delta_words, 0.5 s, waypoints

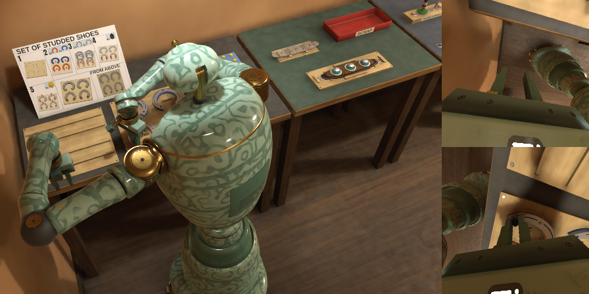R -353 1265 1094, 0 100 0, -81 0 59, 14. L -547 1178 825, 0 100 0, 92 -1 38, 35. Base. Camera 1303, -1 77 64, 100 1 0

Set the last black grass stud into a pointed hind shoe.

R right 1 down 1 away 1 cw 66 close 6 L right 0 B500500500
